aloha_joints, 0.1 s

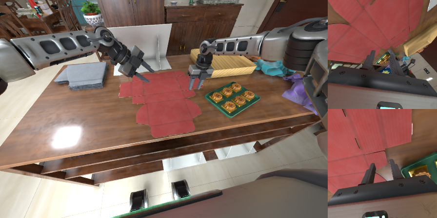R joints 97 36 -120 63 -68 68 -158, 559 -283 46, 0 9 -100, -3 -100 -9, 40. L joints 93 18 -98 65 -54 54 -105, 560 -36 151, 5 -66 -75, 62 -57 54, 40. Torso joints 391. Base. Head -12 50. Camera 115 -15 440, 63 -13 -77, -20 -98 0
[1.617, 0.316, -1.716, 1.140, -0.940, 0.946, -1.841, 0.37, 1.692, 0.637, -2.089, 1.100, -1.182, 1.195, -2.762, 0.37, 0.391, 0.000, 0.000, 0.000, -0.202, 0.878]

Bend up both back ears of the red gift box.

[1.582, 0.280, -1.674, 1.078, -1.116, 1.098, -2.013, 0.37, 1.697, 0.637, -2.088, 1.102, -1.181, 1.200, -2.761, 0.37, 0.389, 0.000, 0.000, 0.000, -0.200, 0.878]
